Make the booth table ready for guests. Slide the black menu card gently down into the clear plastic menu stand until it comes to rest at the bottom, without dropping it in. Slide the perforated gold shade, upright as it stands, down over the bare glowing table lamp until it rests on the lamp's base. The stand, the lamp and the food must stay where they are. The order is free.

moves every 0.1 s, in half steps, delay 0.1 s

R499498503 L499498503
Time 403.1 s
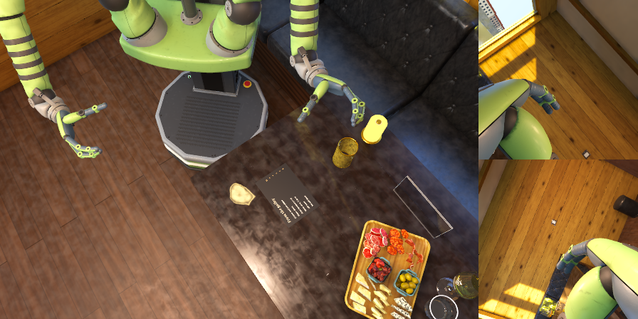C566 R385745386599487492494510401118t515472641i523610644m506610644e330681477 L544724376475493404407530522118t515527641i523390644m506390644e527665492

Rt508505502i500504499m500501500
Rt539529504i501518494m500510500
Rt568568490i502530487m499534495
Rt561601464i503542473m498542490
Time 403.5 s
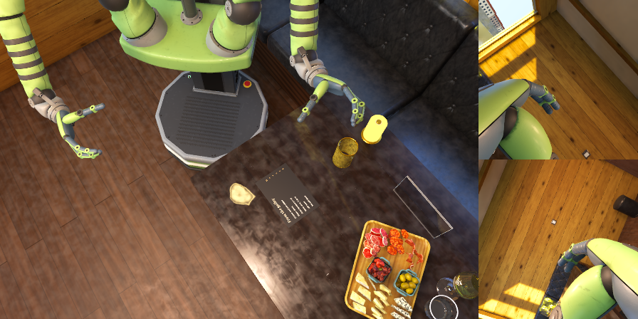C566 R385745386599487492494510401116t544490645i524623640m506618644e330681477 L544724376475493404407530522118t515527641i523390644m506390644e527665492

R501498502t514610446m498542481
Rt478580456m499527482
Ri501506494m500515487
Rt484513494m500507493
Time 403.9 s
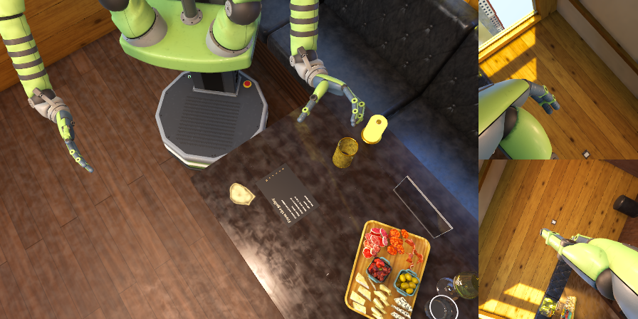C566 R385745386599487492494510401035t575614588i527659615m504669623e330681477 L544724376475493404407530522118t515527641i523390644m506390644e527665492

Rt492505498m500503497
R499504503 L501502504
R499516503e499518498 L501514504e501518497
R499534503e499536498 L501534502e501534497
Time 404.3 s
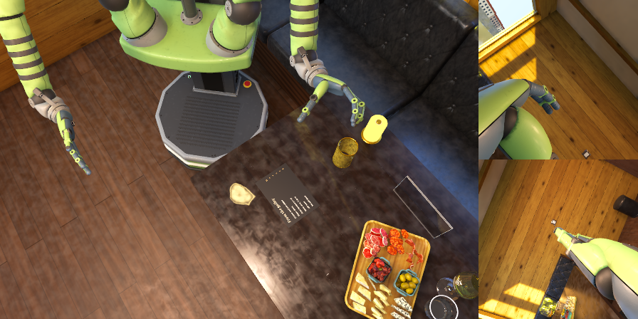C566 R385745386599487492494510401031t563622585i527662613m504674619e330681477 L544724376475493404407530522118t515527641i523390644m506390644e527665492

R501552502e499552498 L499552503e503552495
R501560502e498558494 L499560503e503556490
R501560502e498558494 L501560502e503556490
R499556504e499556496 L501556502e502554493
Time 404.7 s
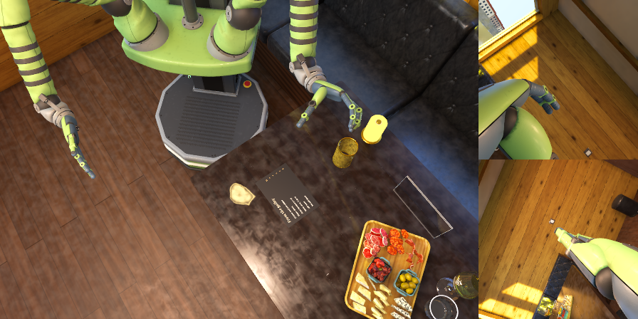C566 R385754386599487492494510401031t563622585i527662613m504674619e330689477 L544733376475493404407530522118t515527641i523390644m506390644e527672491

R499550504e500552500 L501550502e501554497
R499548504e500550500 L499548504e500552500
R501546502e502550499 L499546503e500550500
R501540502e501548504 L499540503e498548507
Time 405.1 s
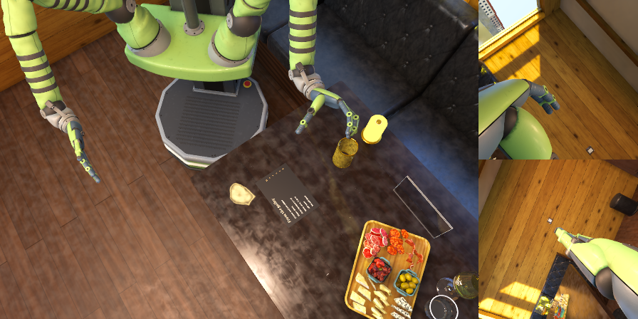C566 R385763386599487492494510401031t563622585i527662613m504674619e330698476 L544742376475493404407530522118t515527641i523390644m506390644e527681491

R501526502e503536508 L501524502e496538512
R499510503
hold
hold
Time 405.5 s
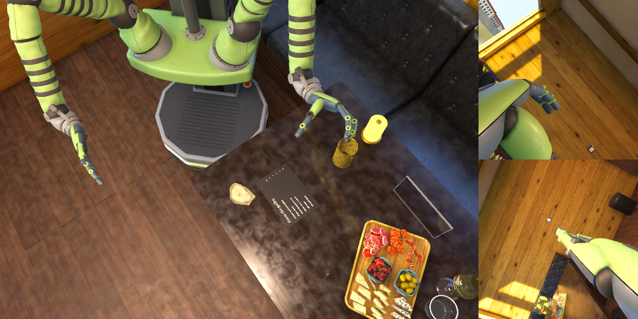C566 R385768386599487493494510401031t563622585i527662613m504674619e330704477 L545746376475493403407530522118t515527641i523390644m506390644e527688492

hold
hold
R523508494495496510500 L513518513506494500500t500499500i500501500m500501500
R549520488487492519500 L527536523517490501500t500497501i500502500
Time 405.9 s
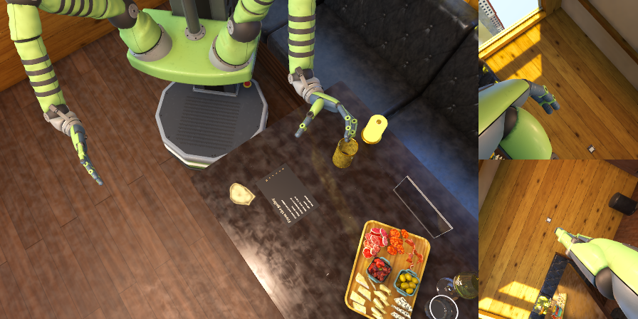C566 R385768386599487492494510401031t563622585i527662613m504674619e330704477 L544746376475493403407530522118t515527641i523390644m506390644e527688492

R577530478482486529500 L547562533528482501500t500485505i499512501m500508500
R591536476478484535500 L558574540534478501500t500499501i500502500m500502500
R597538474477484539500 L566586545539474502500t500503499
R599540473477484539500 L569588546540474501500
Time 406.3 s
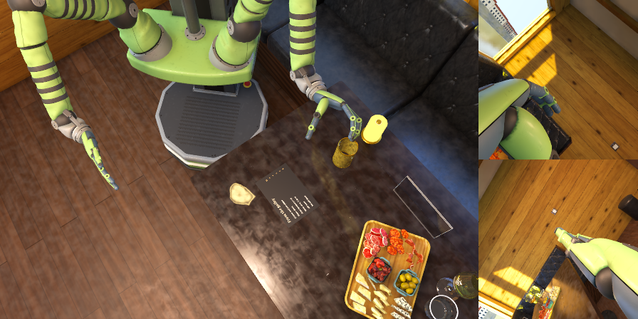C566 R398774383600503501501499400031t563622585i527662613m504674619e334706472 L553758381485509402405526517111t515521643i523396644m506394644e526687494

R599540473477486539500 L567588547541474503500
R599540473477484539500 L567588547541474503500
R601538474477484539500 L566588552540472501500
R599538475477484539500 L562590553540472501500
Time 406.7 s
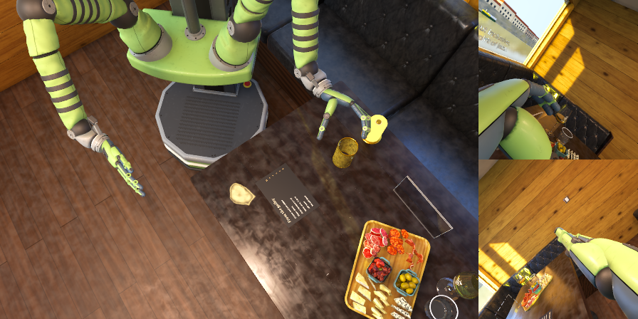C566 R415783378596527509512487402031t563622585i527662613m504674619e341708465 L565775389500532405403522508117t515525642i523393644m506393644e527687495

R602538476477484539500 L557592555540474501500
R602540476476484540500e573508467 L552596554540474501500
R602538476476484540500 L539600546534478501500
R602540476476486540500 L526602533528482501500
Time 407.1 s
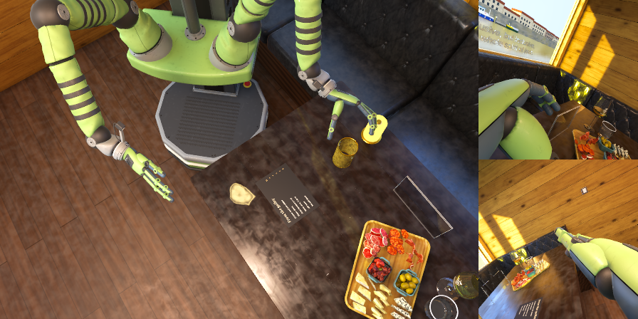C566 R432791374586550513526479406031t563622585i527662613m504674619e352710459 L576792399513553416402520497117t515525642i523393644m506393644e529689492

R601540474477486539500 L513594519517490501500
R602540476477484539500 L505580509511494501500
R602540478477484539500 L499562503
R602540478475484538500 L496544499
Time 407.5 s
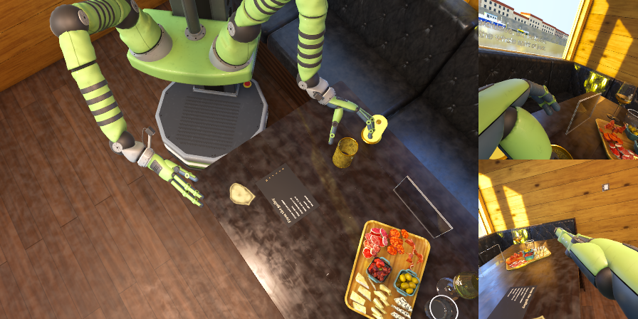C566 R449800369571570512541474412031t563622585i527662613m504674619e366712454 L579809402518562423402520493117t515525642i523393644m506393644e534694480

R602540478475484538500 L496524499
R602542478475484538500
R603542480477484539500
R605542479477484539500
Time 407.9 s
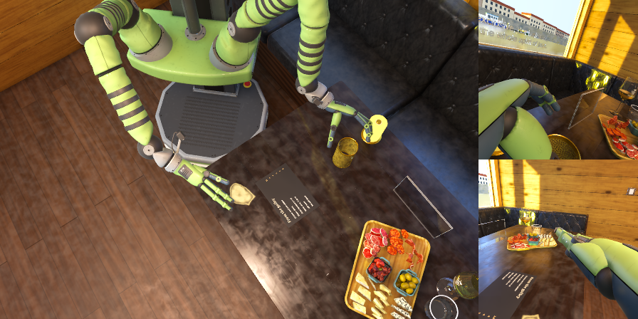C566 R466808365552585507555473421031t563622585i527662613m504674619e382716450 L579813402518562424402520493117t515525642i523393644m506393644e536697473

R605542479476484540500
R605542479475484538500
R603542480475484538500
R603544480475484538500
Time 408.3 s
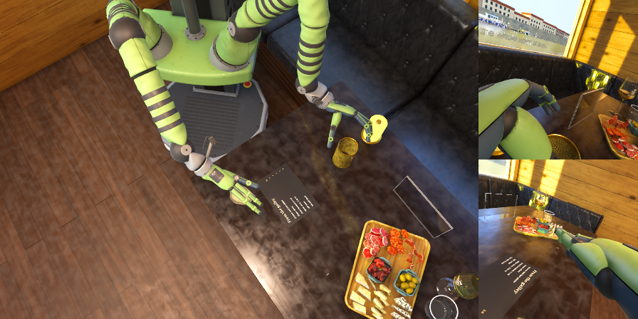C566 R483816361530595499569478431031t563622585i527662613m504674619e405723451 L578813402518562424402520493117t515525642i523393644m506393644e536697473

R605546479475484538500
R605550479475486538500
R603560480477486537500
R598574484477486537500
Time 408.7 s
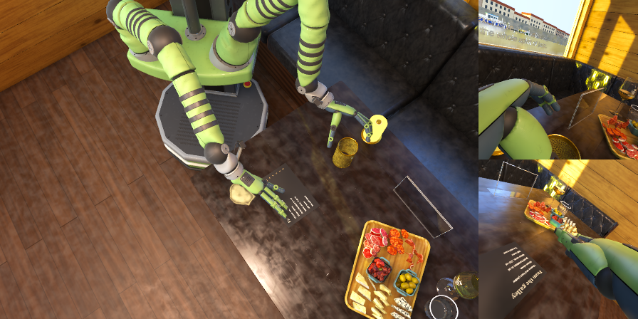C566 R499825356509599488579486440031t563622585i527662613m504674619e429738455 L578813402518562424402520493117t515525642i523393644m506393644e536697473

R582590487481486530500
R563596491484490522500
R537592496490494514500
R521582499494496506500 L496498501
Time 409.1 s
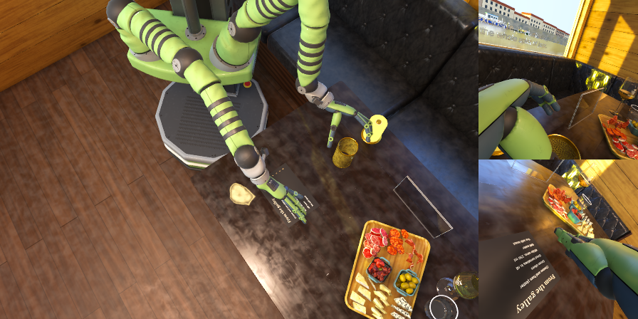C566 R512840353492597478585494447031t563622585i527662613m504674619e442766455 L578813402518562424402520493117t515525642i523393644m506393644e536697473

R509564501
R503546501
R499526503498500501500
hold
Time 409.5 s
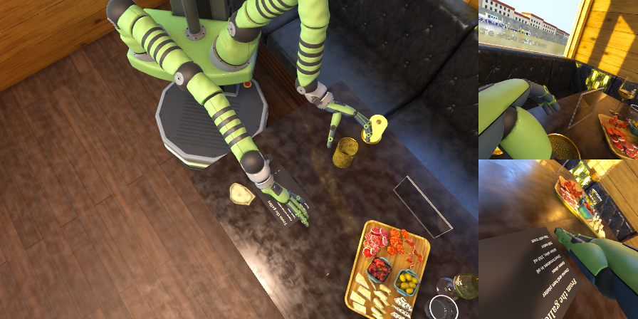C566 R514851353491597476586495449031t563622585i527662613m504674619e440781453 L578813402518562424402520493117t515525642i523393644m506393644e536697473

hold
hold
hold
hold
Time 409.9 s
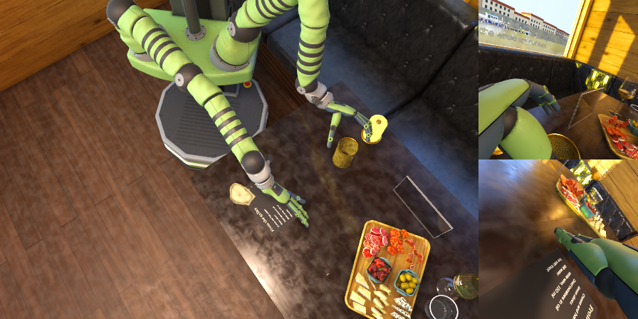C566 R514852353490596475586495448031t563622585i527662613m504674619e440783453 L578813402518562424402520493117t515525642i523393644m506393644e536697473

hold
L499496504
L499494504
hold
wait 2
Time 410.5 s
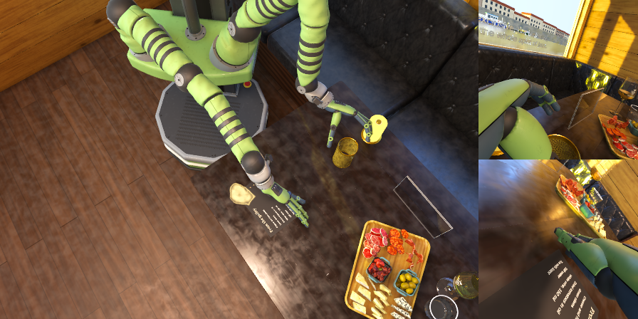C566 R514852353490596475586495448031t563622585i527662613m504674619e440783453 L578813402518562424402520493117t515525642i523393644m506393644e536697474

R477496493500504500500 L497518499t500497501i500501500m500501500
R455496486500506500500 L499538496t500493501i500505500m500505500
R434496480500510500500 L500556494
R430500479500510500500 L502558493t500495500i500505500m500505500
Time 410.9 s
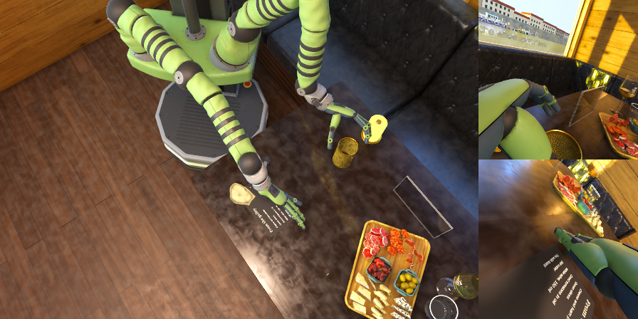C566 R510852351490596476584495447031t563622585i527662613m504674619e441780453 L578817401518562424402520493108t515520643i523396644m506396644e537699471

R432506481500510500500 L501552496t500496501i500505500m500505500
R439516483500508500500e484476489 L501540496t500497502i500505500m500505500
R458524489500506500500 L499524498t500497501i500505500m500505500e518526477
R477528499 Lt500499500i500505500m500505500
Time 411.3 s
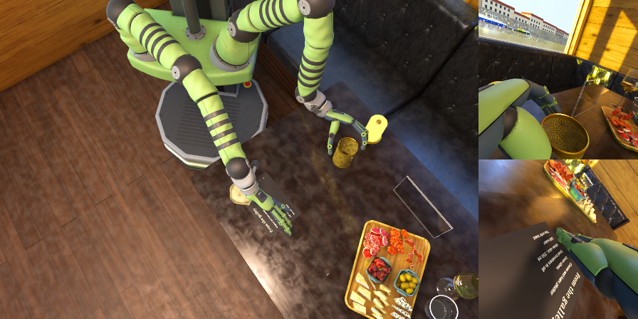C566 R499854347489596476581495442031t563622585i527662613m504674619e440771453 L579826400518562424402520493098t515515644i523403644m506402644e541706462

R480520517 Lt500500498i500505500m500505500
R470510537 Lt499501501i500505500m500505500
R455504562m500499501 Lt500498500i500505500m500505500
R445502582 Lt500494499i500505500m500505500
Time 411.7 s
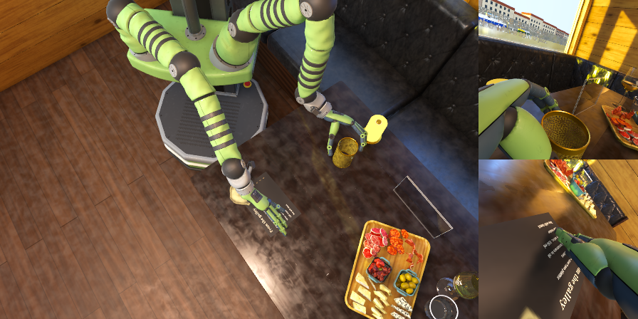C566 R495857350489596476581494441032t563622585i527664611m504675617e439767453 L579827400518562424402520493092t515516645i523409644m506408644e543708461

R438502593m501498502 Li500505500m500505500
R434502598i501497503m501497503 Lt500494499i500505500m500505500
R433502596 Lt500501500i500501500m500505500
R434502598i501497503e394430468 Lt500495502i500503500m500501500
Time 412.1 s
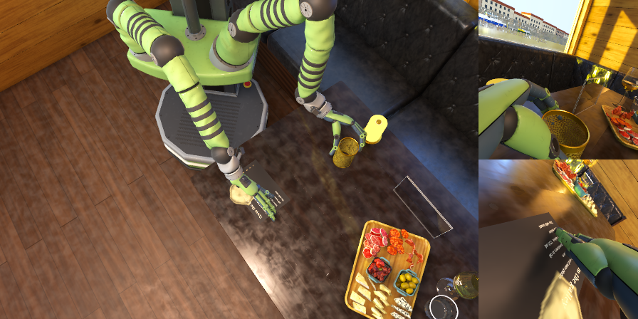C566 R485857364489596475580493441031t563622585i527663611m504674618e429745452 L579827400518562424402520493082t515511643i523413644m506414644e543708461

R437504595e405448475 Lt500486504i499509499m500503499
R440504592e421458485 Lt500476505i499515498m500506498
R447504581e435468490 Lt501477505i499517498m500509498
R452504571m501499502e450474496
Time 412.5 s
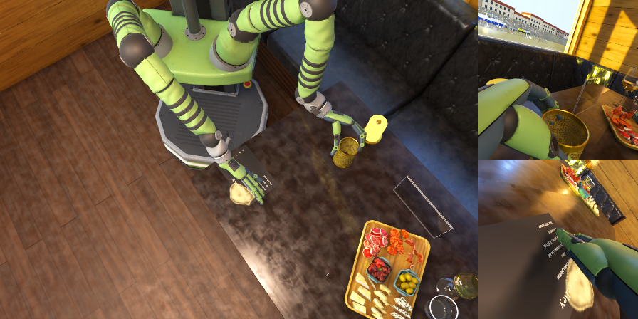C566 R475857380489596475581493441031t563622585i527662612m504674619e409734445 L579827400518562424402520493078t514506644i523413644m506414644e543708461

R460504558i501498502
R469504544 Li499518497
R480504528i501498503 Lt501482503
Rm501499501
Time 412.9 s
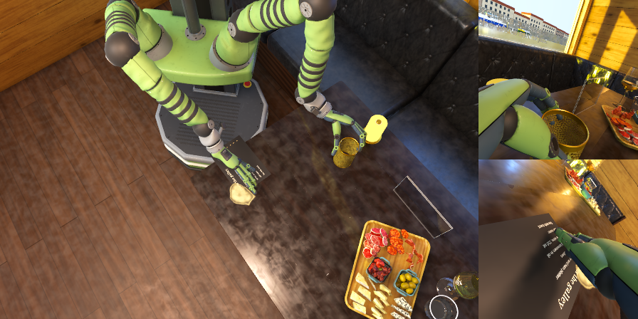C566 R469856389489596475581494441031t563622585i527662612m504674619e399730444 L579827400518562424402520493076t514505645i523413644m506414644e543708461

Rm501500500
hold
R496504501m501499501
R496500501m501499501 L499494503
R496480501i501498502 L499476504
R490454501m500498501 L501452504500498500500
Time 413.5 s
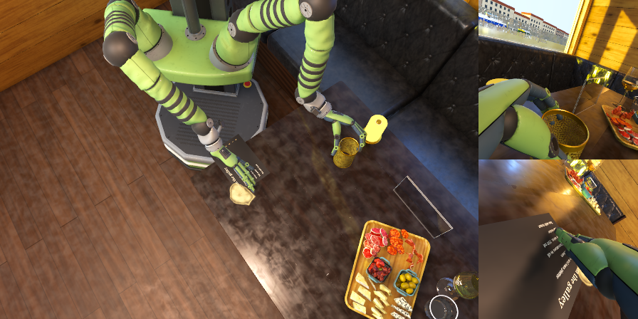C566 R468856390489596475581494441031t563622585i527662612m505674618e398730444 L579827400518562424402520493076t514505645i523413644m506414644e543708461

R465428501501506502500e493434542 L510422509502494499500t502483503
R433418502500514500500i499501499m499500499e472422549 L520402514504488499500
R398430503500520500500m499501499 L535392522506482500500
R374448502502524499500i499501498 L548394530509474501500
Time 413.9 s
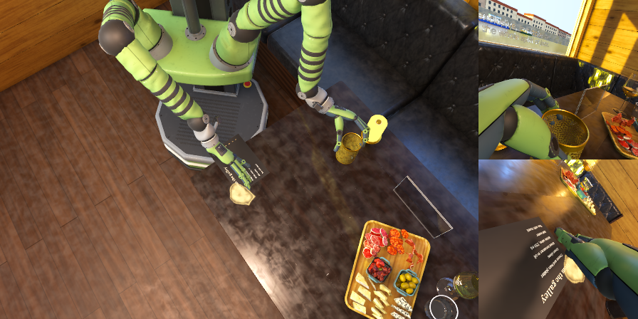C566 R464847390488596476579495439029t563622585i528661614m505673619e396721450 L580816401520563425403520490077t515505645i523413644m506414644e538700470

R360464503501526502500i500501499m500501500e418452526 L558398535511470501500
R358468504501528502500e420456527 L563404538513468500500
R358470506501528502500e424458532 L567412536513466500500
R358470506500526500500e424460536 L568426538513464502500
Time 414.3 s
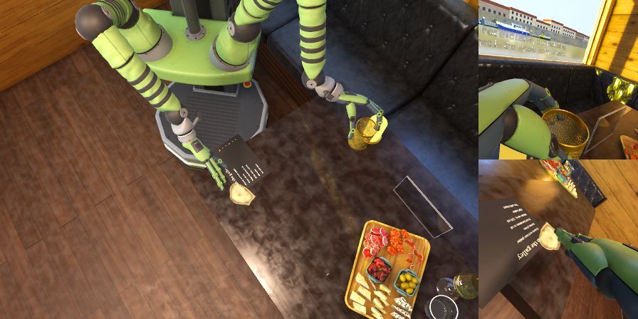C566 R441839390485596478569495428031t563622585i527663612m504674618e382712454 L590799407532567433405521476077t515505645i523413644m506414644e530690487

R356470504500526500500 L565452535513462502500
R356470504500526500500 L562478534513462502500
R356470504501528502500 L557502531513466500500
R358470506501528502500e438468548 L550514529511474501500
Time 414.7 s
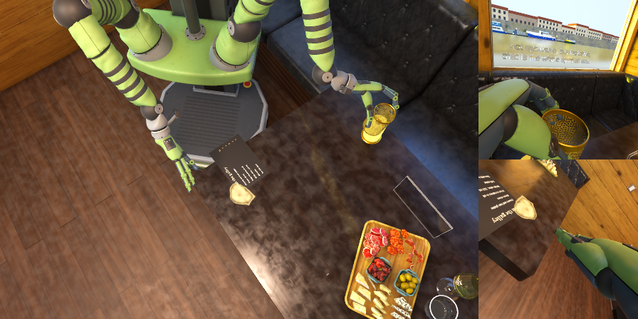C566 R417834391482596481557494418031t563622585i527662612m504674619e368705461 L603790413544572447412522458077t515505645i523413644m506414644e528688492

R358468506501528502500e445468550 L540518524506484500500
R358468506500526500500e448472551 L528518520502492499500
R358468504500526500500
R358470504500526500500 L506504506
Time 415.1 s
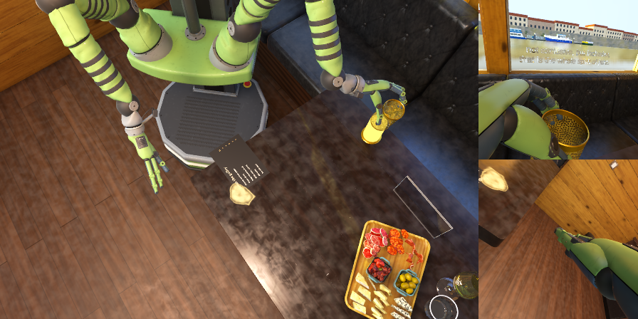C566 R392829391479596484543495410031t563622585i527662612m504674619e357700469 L611793418550575456418524449077t515505645i523413644m506414644e531690487

R362472504502526499500
R371474506500524500500e468482543 L499498503t501484503i498518498m500509499
R387476504500522500500e478486535
R403478506501518502500
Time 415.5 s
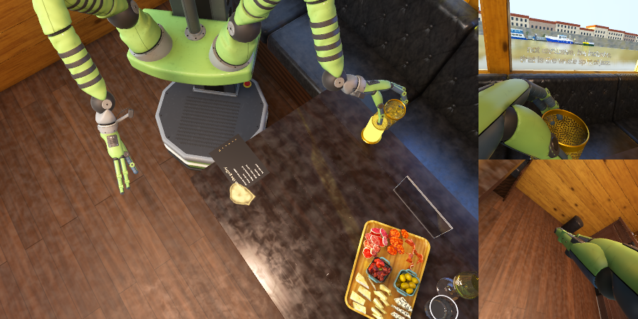C566 R369824392477597488529495404031t563622585i527662612m504674619e348697477 L612794418550574456418524448077t515506645i523413644m506414644e531691486

R423482503501514502500
R440486503501512502500
R465492501
hold
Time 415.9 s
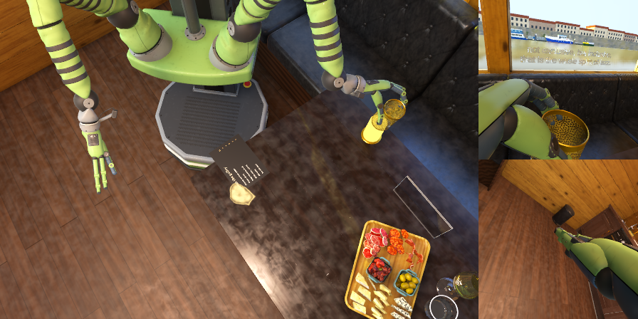C566 R354821392475596490520495402031t563622585i527662612m504674619e345695482 L612794419550574456418524448077t515506645i523414644m506414644e531691486

hold
R499498503
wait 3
R499498503
hold
hold
R499498503 L499500503
